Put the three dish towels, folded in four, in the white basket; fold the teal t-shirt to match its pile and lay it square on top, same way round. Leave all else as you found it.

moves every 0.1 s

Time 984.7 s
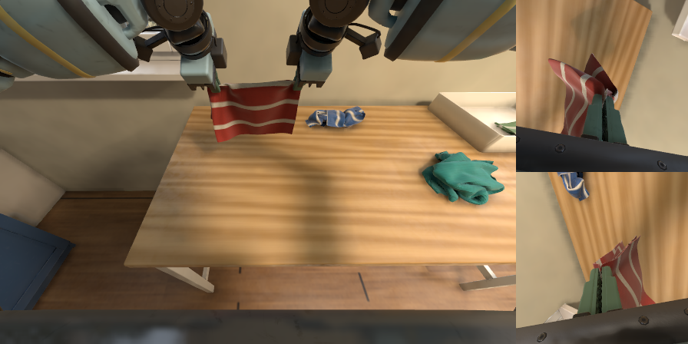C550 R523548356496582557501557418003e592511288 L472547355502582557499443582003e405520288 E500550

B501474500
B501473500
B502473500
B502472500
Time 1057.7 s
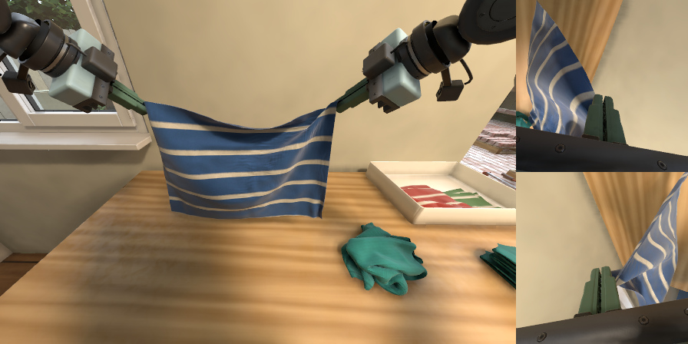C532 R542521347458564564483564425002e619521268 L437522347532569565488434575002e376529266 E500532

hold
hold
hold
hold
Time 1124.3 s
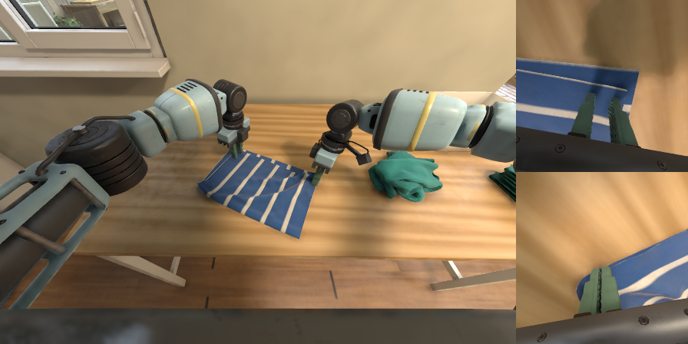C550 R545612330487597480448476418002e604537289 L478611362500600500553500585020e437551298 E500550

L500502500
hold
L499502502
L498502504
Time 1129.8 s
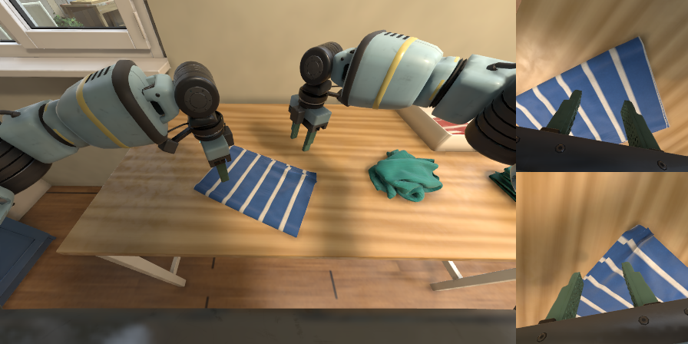C550 R531589351497600498545500410053e584529296 L474589324503600502456499590055e403544291 E500550

R482497503500484500500 L511498486500484499500
R481498503500485500500 L511498486500484499500
R481498503500485500500 L510498487500484500500e507495503
R482498503500484500500 L511498487500484500500
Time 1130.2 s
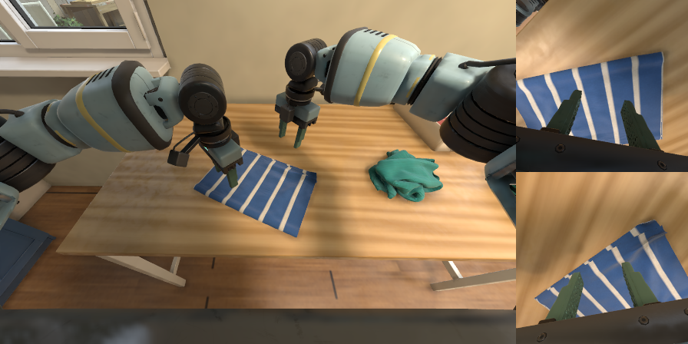C550 R522588353498600498567500426053e576530297 L479588317502600503433500575055e405543292 E500550

R482498503500484500500 L511498487500484500500
R481498504501484500500 L511498487500484500500
R482499504500484500500 L510498487500484500500
R484499503500485500500 L509498488499485499500
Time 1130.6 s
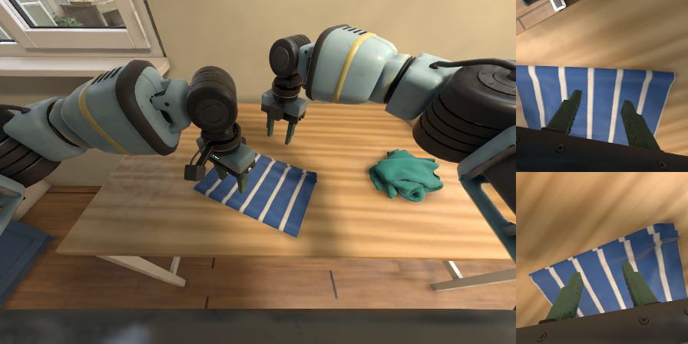C550 R514587354498600497583500444053e567531298 L484587312501600503417499556055e408542293 E500550

R486499502500488500500 L508499490499488499500
R488499502500491500500 L507499492500491500500
R493499501 L504499495
R498500500501499500500 L501500498500499500500
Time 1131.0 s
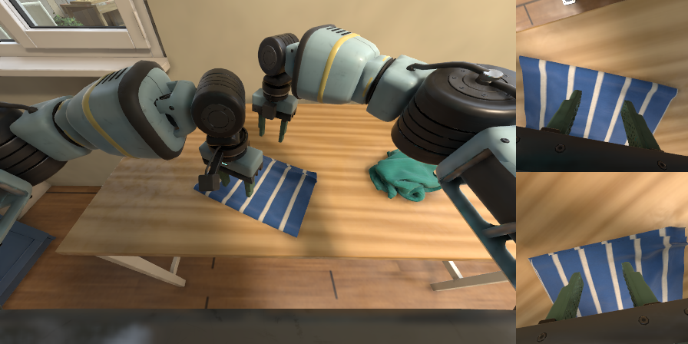C550 R510586355498600497590500456053e560532299 L487586308501600503410500544055e411542294 E500550

hold
hold
R500506499e500500501 L500506501
R500513498e503502500 L501513503500500500497
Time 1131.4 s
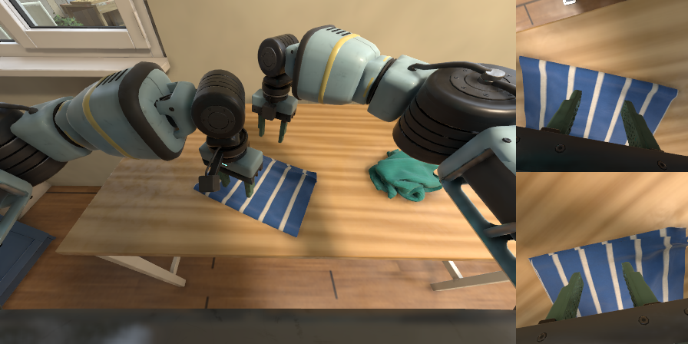C550 R509588355499600497590500456053e561532299 L487587308502600503410500544055e410542294 E500550

R501518497499501500500 L501518504
R502520496499501500497 L502521503500501500500
R501521496500501500500 L502521504
R500522496 L501521504500501500500e502507500
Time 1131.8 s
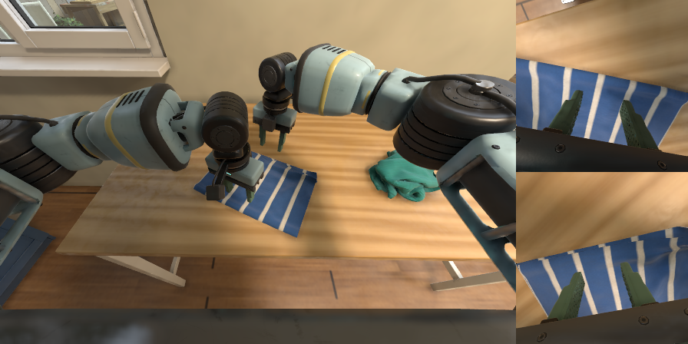C550 R510596353499600497589500455050e563535299 L487596310501600503411500545052e411547294 E500550

R500520496500501500500 L501520503
R501518498 L501517502
R501515499 L500515501
R500513499 L500513500
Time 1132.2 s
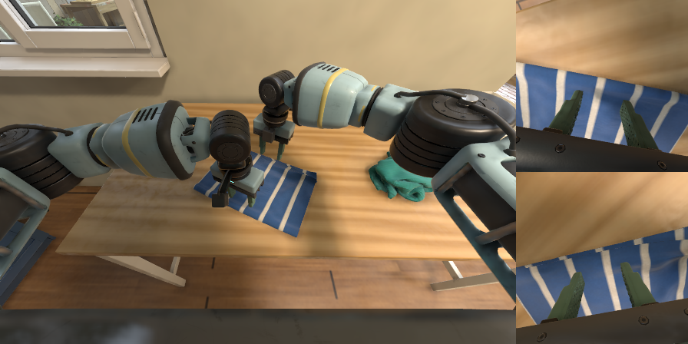C550 R510604352499600497589500454050e564540299 L487604311501600503411500546052e411550293 E500550

R500510500 L500510500
R500508500 L500508500
R500505500 L500505500
hold
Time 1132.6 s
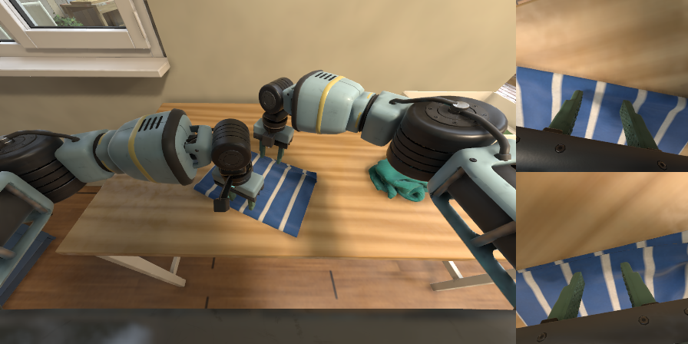C550 R510607352499600497589500454050e564542299 L487607311501600503411500546052e411552293 E500550

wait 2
L500500500
R500501500 L500501500
R500502500 L500503500
R500504500 L500504500
R500504500 L500504500
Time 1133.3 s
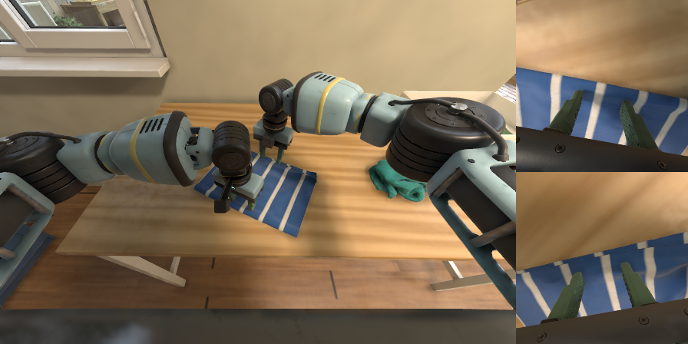C550 R510608352499600497589500454050e564542299 L487609311501600503411500545052e411553293 E500550

R500504500 L500504500
R500504500 L500504500
R500505499 L500504500
R500505499 L500504500
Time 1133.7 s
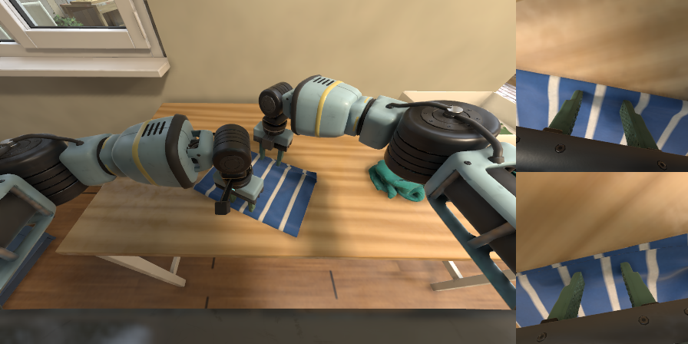C550 R510610352499600497589500454050e564543299 L487610311501600503411500545052e411554293 E500550

R500504500e499500500 L500505500
R500504500e497498501 L500505499499500500497
R499504500 L500504499
R500504500 L500504500
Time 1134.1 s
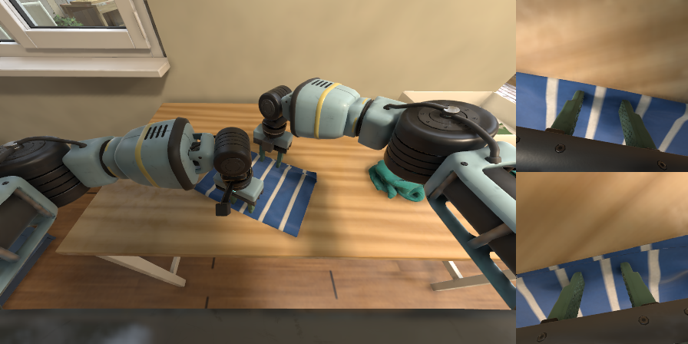C550 R510612352499600497589500454050e563543299 L487612311501600503411500545049e412555293 E500550

R500500500 L500500500
hold
hold
L500500500500500500503
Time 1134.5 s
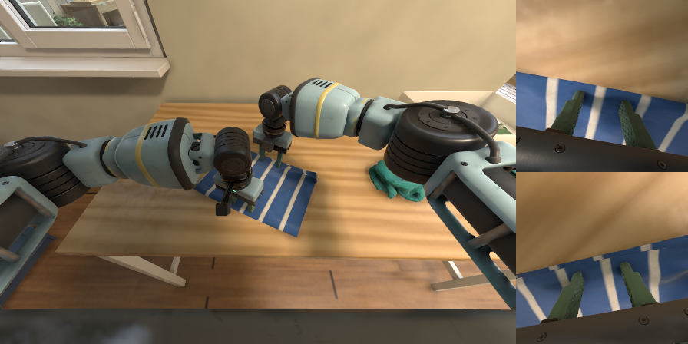C550 R510612352499600497589500454050e563543299 L487612311501600502411500545049e412555293 E500550

hold
hold
L500500500500500500497
hold
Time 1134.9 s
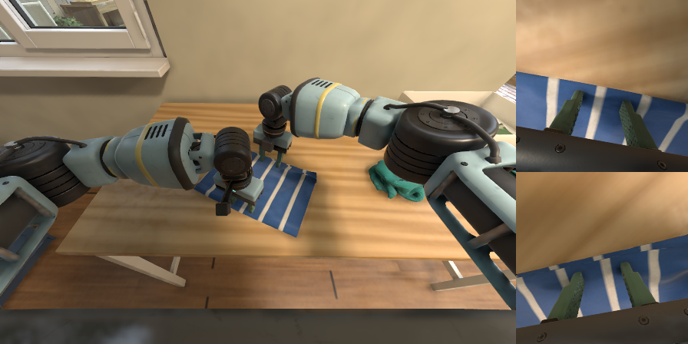C550 R510612352499600497589500454050e563543299 L487612311501600502411500545049e412555293 E500550

R500502500 L500502500501500499490
R500503500 L500503500
R500503500 L500504500500500500510
L500505500
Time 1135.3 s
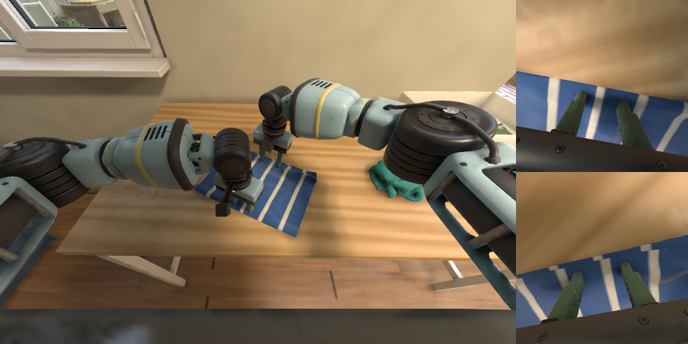C550 R510612352499600497589500454050e563543299 L488612311502600503411500546049e411555293 E500550

R500504500
R500504500500500500492 L499504501499500500492
hold
R500505500
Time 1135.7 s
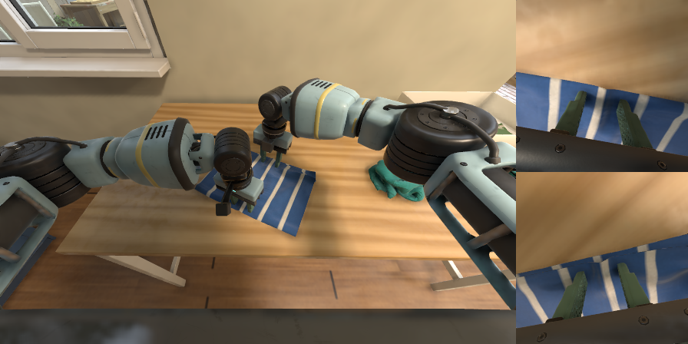C550 R510612352499600497589500454043e563543299 L487612311501600503411500546043e412555293 E500550

hold
R499504500499500500492 L500504500500500500492
hold
R500504500500500501500
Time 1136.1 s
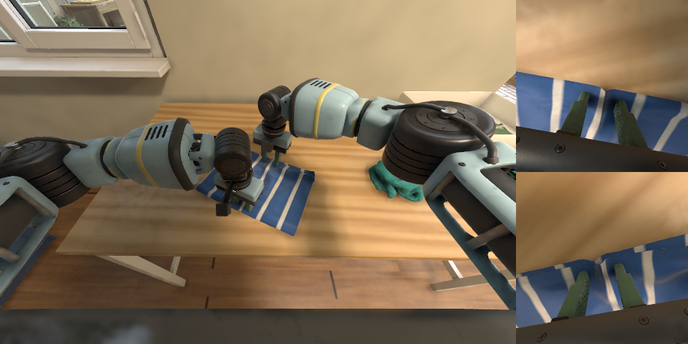C550 R510612352499600497589499454035e563543299 L487612311501600503411500546035e412555293 E500550

hold
R500505500500500500493 L500504500500500500493
hold
R500504500
hold
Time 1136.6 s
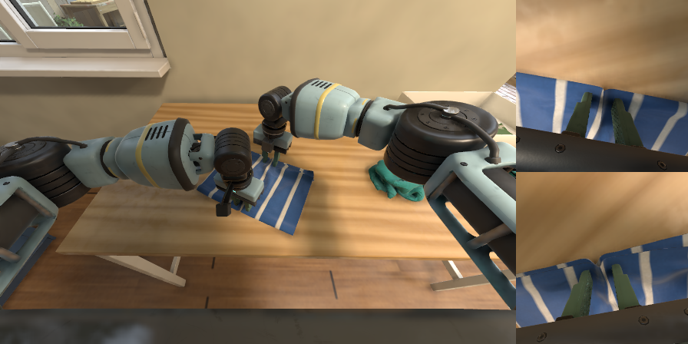C550 R510612352499600498589500454028e563543299 L487612311501600503411500546028e412555293 E500550

R500504500499500500492 L499504500499500500492
hold
hold
R500505500 L500504500500500500500
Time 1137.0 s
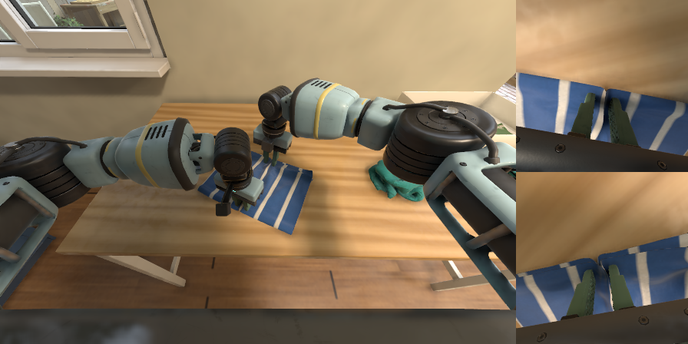C550 R510612352499600497589500454020e563543299 L487612311501600503411500546020e412555293 E500550

R500505500500500500492 L500504500500500500492
hold
R500504500499500500494 L499504500500500500494
R500504500499500500494 L499504500500500500494
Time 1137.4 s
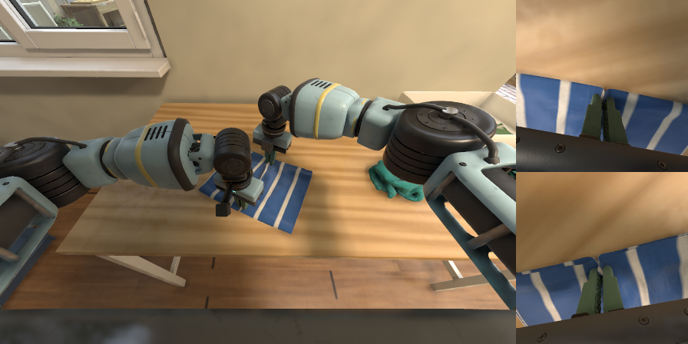C550 R510612352499600497589500454005e563543299 L487612311502600503411500546005e411555293 E500550

hold
R501505500
hold
hold
hold
R501504500
hold
hold
R501505500
hold
hold
hold
hold
hold
hold
R501504500
hold
R501505500
hold
hold
hold
hold
hold
hold
hold
hold
R501504500
hold
R501505500
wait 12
R501504500
hold
R501505500
hold
hold
hold
hold
hold
hold
hold
hold
R501499499 L499499501
R501492499 L499493501
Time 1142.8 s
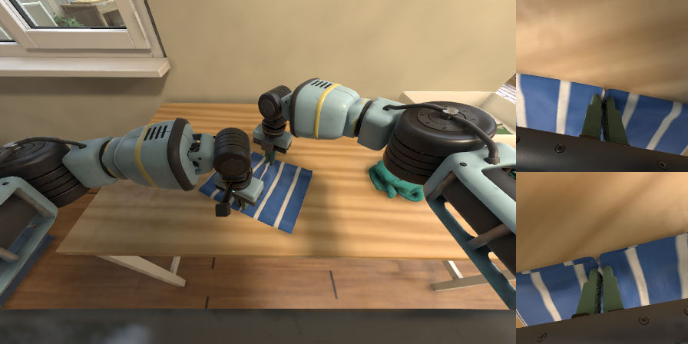C550 R510612352499600497589500454005e563543299 L487612311502600503411500546005e411555293 E500550

R500485500500500500495 L500485501
R500481500 L500481500
R500479500 L500479499500501500500
R500478501 L500478500
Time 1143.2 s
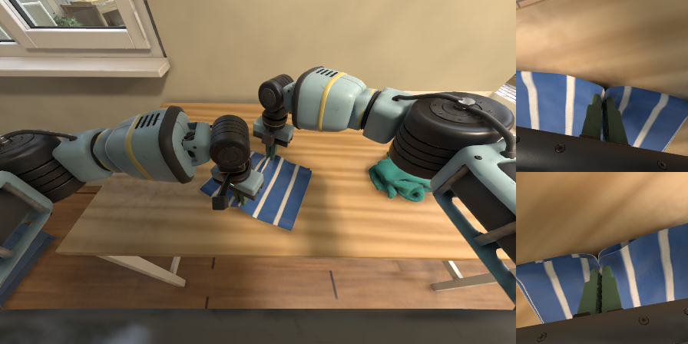C550 R510604352499600497589500454003e564540299 L487604311502600503411500546005e411551293 E500550

R500477501 L500478501
R500478500500501500500 L500478500
R500478500e501486498 L500478500
R500478500e499487499 L500478500
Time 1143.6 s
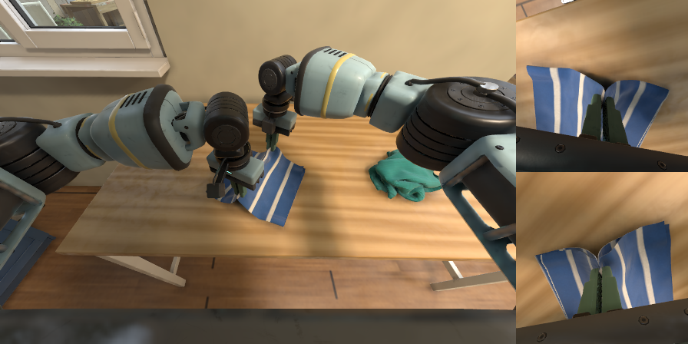C550 R510594352499600497588500453003e565534299 L487594311502600503411500546005e411547294 E500550

R500478500499500500500e497488499 L500478500
R500478500 L500478500499501501500
R500479500 L500478500
R500478500500501500500 L500478501
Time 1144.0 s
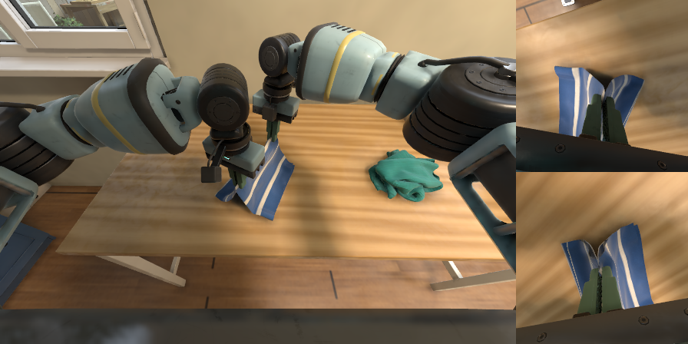C550 R510585352499600496588500453003e564530298 L487585311501600502412500547005e412542294 E500550

R501478500 L499479501e501486500
R501478500 L499479501500501500500e499484499
R502481499501503501500 L498480503501503501500e499487499
R503481500502506502500 L497482506502505502500e500487499
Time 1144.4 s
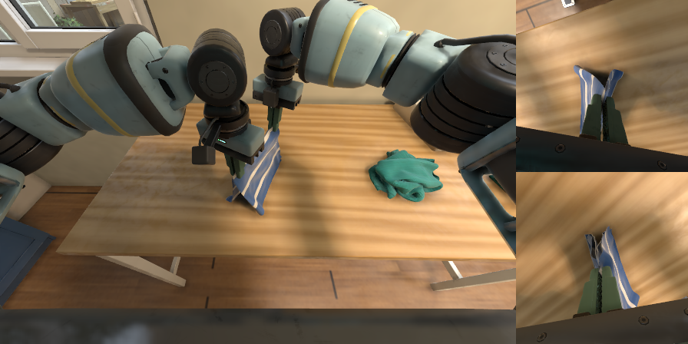C550 R510576352498600497588500452003e564525298 L487576311501600503412500548005e413536294 E500550

R505483500502508503500 L495484508502508503500e499483498
R506484499503511504500 L493484510503511504500e500479498
R507485499503512504500 L492485511504513504500e500482497
R508485500503512504500 L493486512504513504500e499485497
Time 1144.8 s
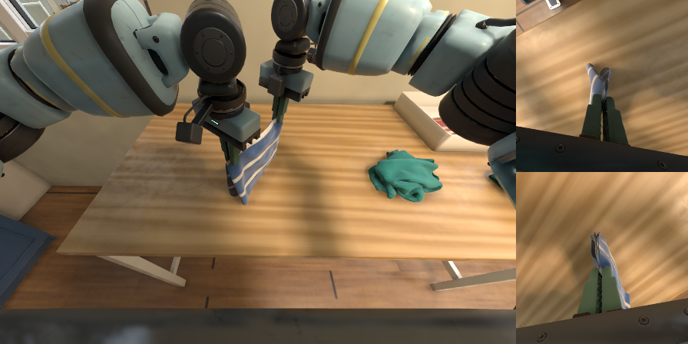C550 R513568352493600502579507439003e571521296 L484568316497600508422493562005e412528293 E500550

R507486500503513504500 L492486512503512504500e500486497
R507485500503513504500 L493485513503512504500e499480495
R507487500504512504500 L493487514504512504500
R507486501505512504500 L494487515505512504500
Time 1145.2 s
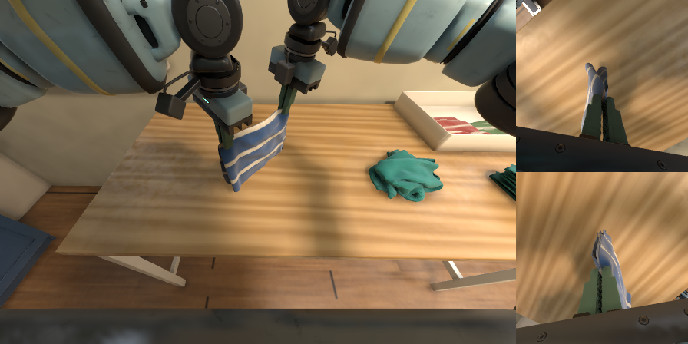C550 R516562352488599509565515426003e578518294 L481562322493599514435485575005e412521291 E500550

R506490502505512504500 L495491517506512504500
R505491503506512503500e512491494 L497491519507511503500
R504492503507511502500 L498492520507511502500
R504492503507511502500 L498492520507511502500
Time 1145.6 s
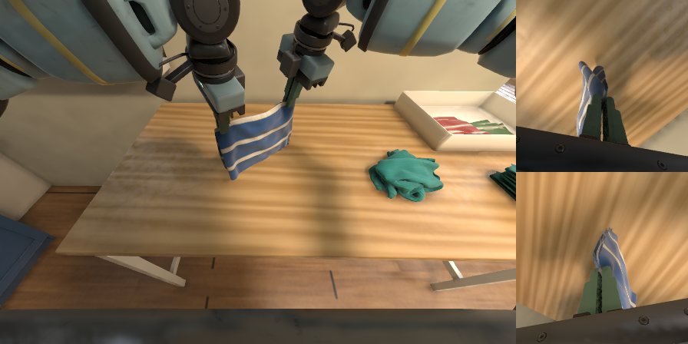C550 R518557353486597521550525417003e584514292 L479558329492597524450475583005e412519291 E500550

R504492504507511503500 L498493521508511502500
R504492504507511503500 L499493522508511502500
R504493504507511502500 L499493521507511503500
R504493504507511502500 L498493521507511503500e498496498
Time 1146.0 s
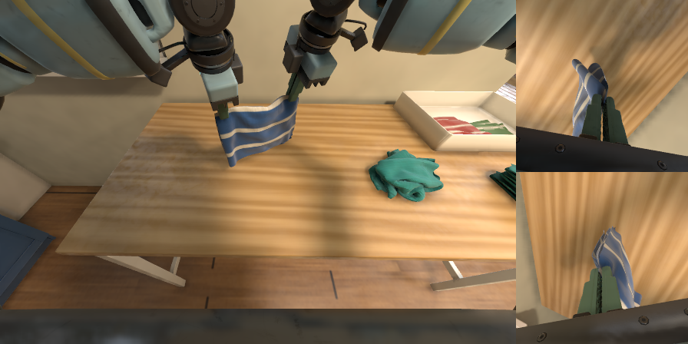C550 R520554354487593533535536413003e588512290 L478554339493593536466464587005e412518290 E500550

R504492504507511503500 L498493521508511502500e497496498
R504492504507511503500 L499492521508511502500
R504492504508512502500 L499492520507511502500
R505493503508512502500 L499493520507511502500
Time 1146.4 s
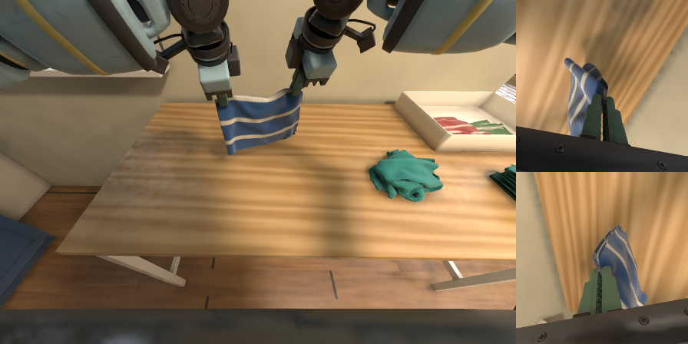C550 R522551356490588546518547413003e590510288 L477551348497588547482454587005e411518290 E500550

R505493503507511503500e503491495 L499493520508511502500e496506500
R505493503507510503500 L499493519507511502500
R503494503506509502500 L499494516506509502500
R503495502504507501500 L500495512504506501500
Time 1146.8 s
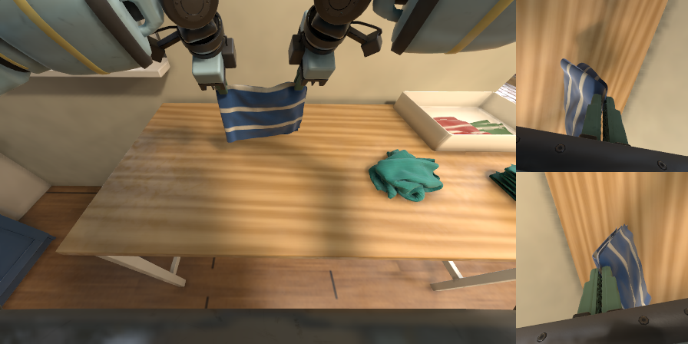C550 R524548357495583555503556417003e591507286 L477548356502583555497445583005e409519290 E500550

L500497507502503501500
L500499502501501500500
hold
hold
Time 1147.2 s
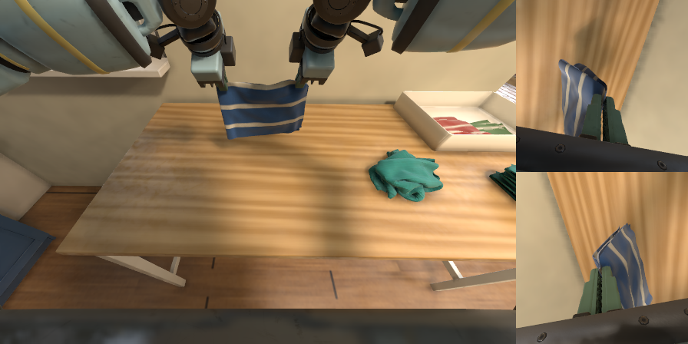C550 R524547358496582557500557418003e591506286 L477548358503582557500443582005e409520290 E500550

hold
hold
hold
hold
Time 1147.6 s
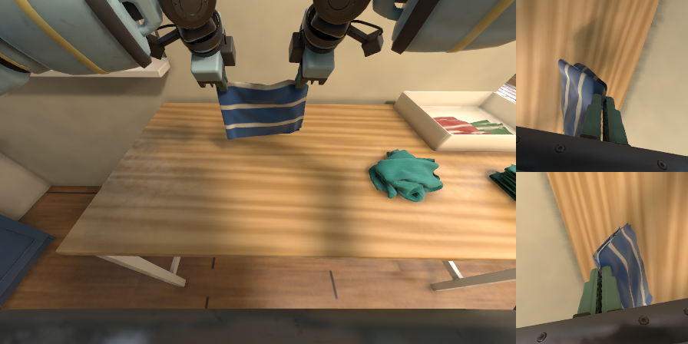C550 R524547358496582557501557418003e591506286 L477548358503582557500443582005e409520290 E500550

hold
hold
hold
hold
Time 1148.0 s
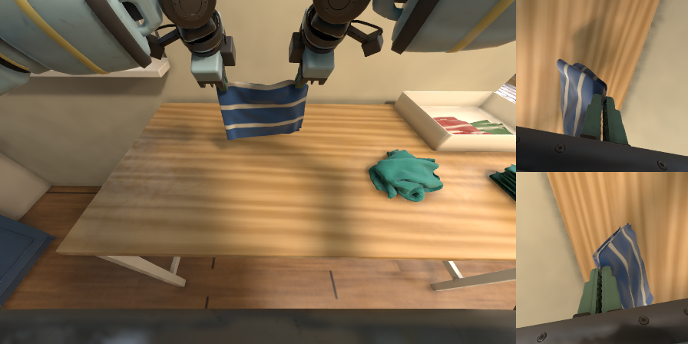C550 R524547358496582557501557418003e591506286 L477548358503582557500443582005e409520290 E500550

hold
hold
B500499500
B500497500
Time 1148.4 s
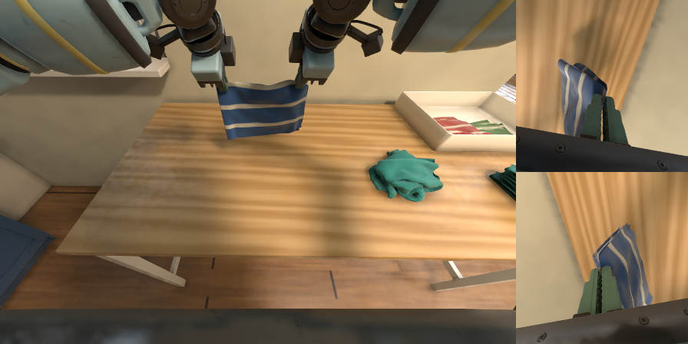C550 R524547358496582557501557418003e591506286 L477548358503582557500443582005e409520290 E500550

B500496500
B500494500
B501492500
B501491500
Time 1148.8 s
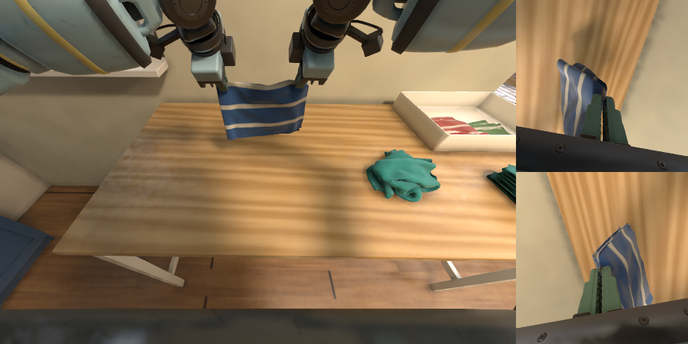C550 R524547358496582557501557418003e591506286 L477548358503582557500443582005e409520290 E500550

B500490500
B500488500
B501486500
B501485499
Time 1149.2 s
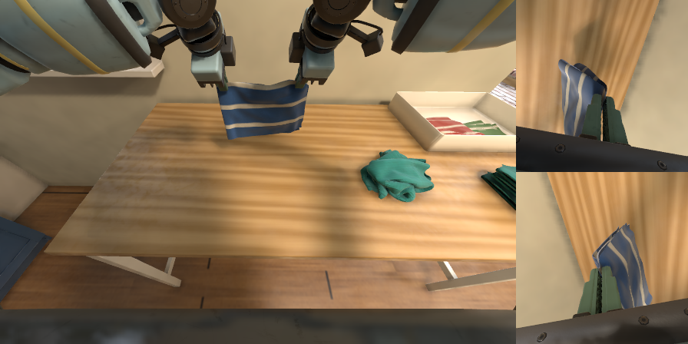C550 R524547358496582557501557418003e591506286 L477548358503582557500443582005e409520290 E500550

B501483499
B501482500
B501480500
B501479500
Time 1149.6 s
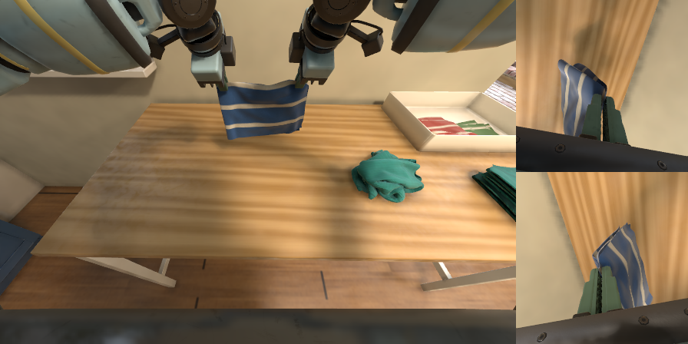C550 R524547358496582557501557418003e591506286 L477548358503582557500443582005e409520290 E500550

B501478500
B501476500
B501475500
B501474500
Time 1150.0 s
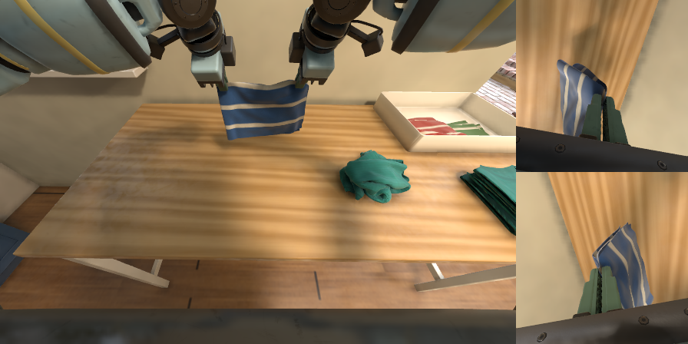C550 R524547358496582557501557418003e591506286 L477548358503582557500443582005e409520290 E500550

B502472499
B502471499
B501470500
B501469500
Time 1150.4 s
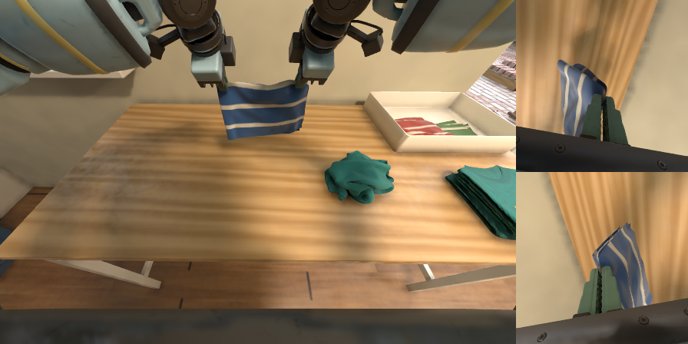C550 R524547358496582557501557418003e591506285 L477548358503582557500443582005e409520290 E500550

B502468500
B502467499
B502466499
B501465500
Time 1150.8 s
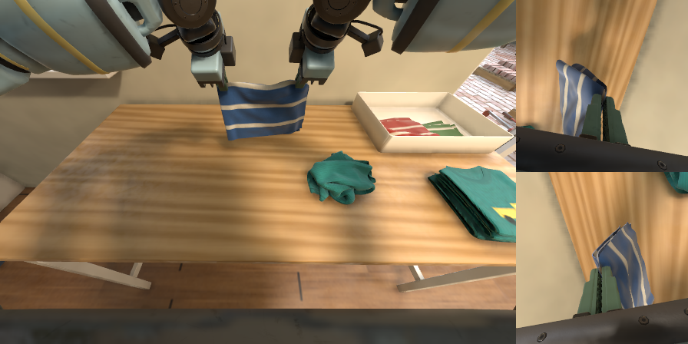C550 R524547358496582557501557418003e591506285 L477548358503582557500443582005e409520290 E500550

B501465500
B502464499
B502463499
B502462500
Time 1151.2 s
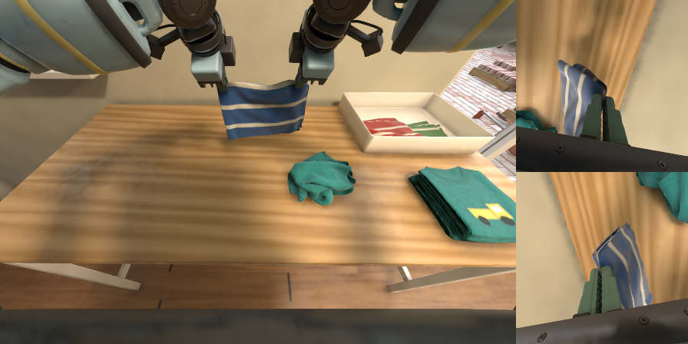C550 R524547358496582557501557418003e591506286 L477548358503582557500443582005e409520290 E500550

B502461500
B502461500
B502461499
B502461499
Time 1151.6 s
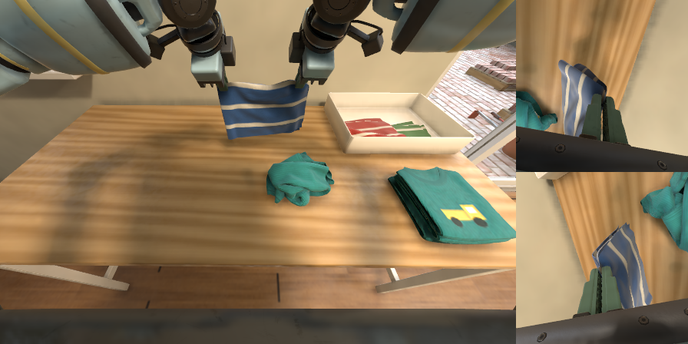C550 R524547358496582557501557418003e593506286 L477548358503582557500443582005e411520290 E500550

B502460500
B502460500
B502459499
B502459499
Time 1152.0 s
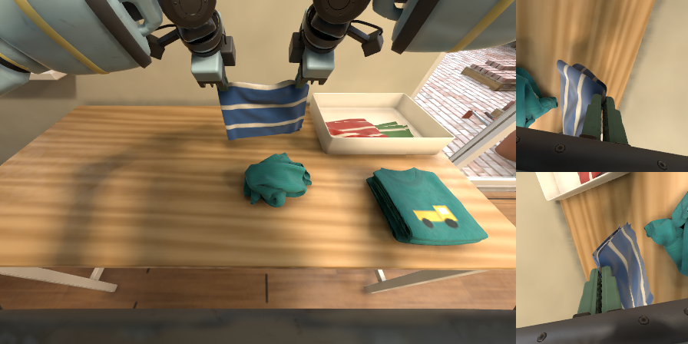C550 R524547358496582557501557418003e591506286 L477548358503582557500443582005e409520290 E500550

B502459500
B502459500
B502459499
B502460499
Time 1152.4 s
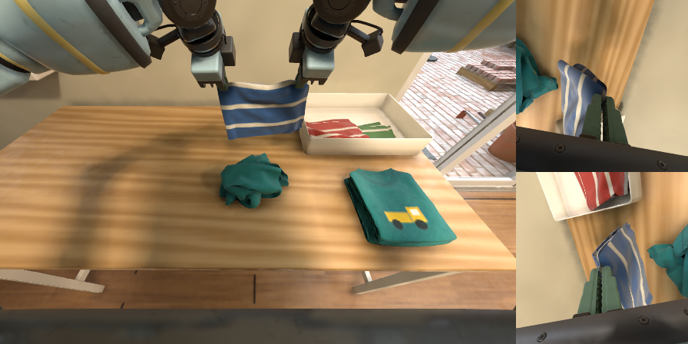C550 R524547358496582557501557418003e591506286 L477548358503582557500443582005e409520290 E500550

B502460500
B502460500
B502460499
B502460499
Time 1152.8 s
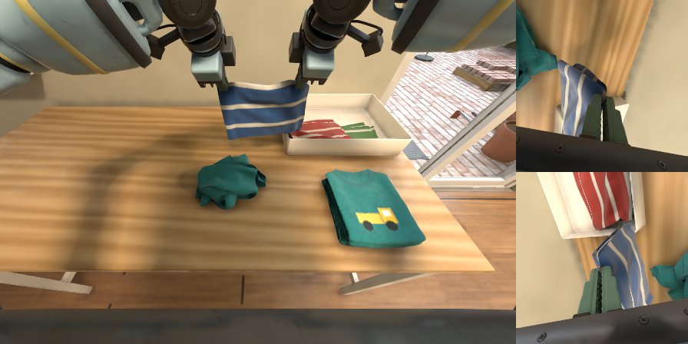C550 R524547358496582557501557418003e594506286 L477548358503582557500443582005e412520290 E500550

B502460500
B502461500
B502462500
B502463499
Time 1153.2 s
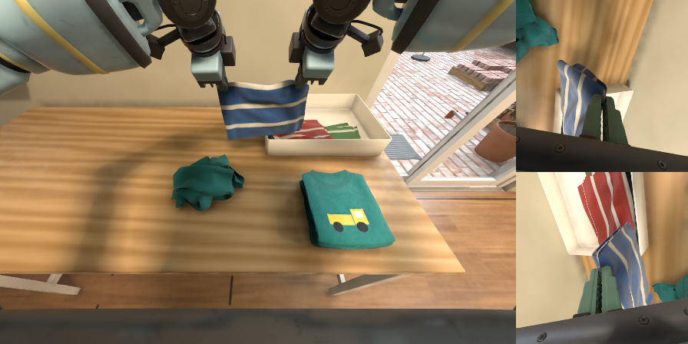C550 R524547358496582557501557418003e591506286 L477548358503582557500443582005e409520290 E500550

B502463499
B501464500
B501465500
B502465499
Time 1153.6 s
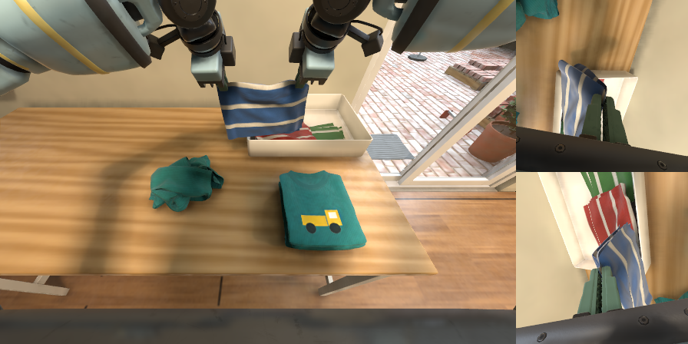C550 R524547358496582557501557418003e593506286 L477548358503582557500443582005e411520290 E500550

B502466499
B502467500
B502469500
B501470500
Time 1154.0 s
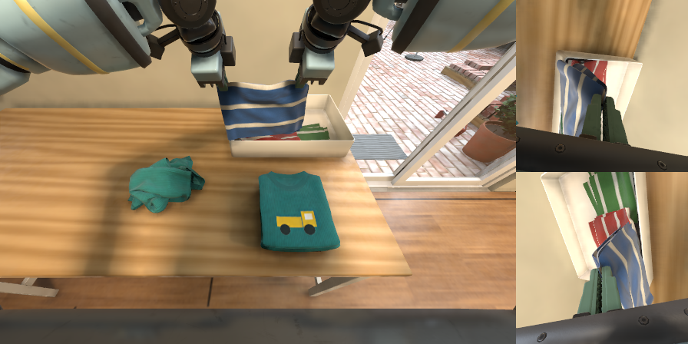C550 R524547358496582557501557418003e591506286 L477548358503582557500443582005e409520290 E500550

B501471500
B501472500
B501472499
B501473499
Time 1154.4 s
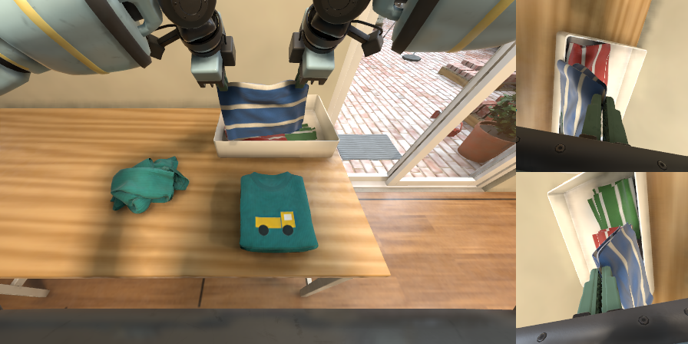C550 R524547358496582557501557418003e591506286 L477548358503582557500443582005e409520290 E500550

B502475500
B502477500
B501479500
B501480500
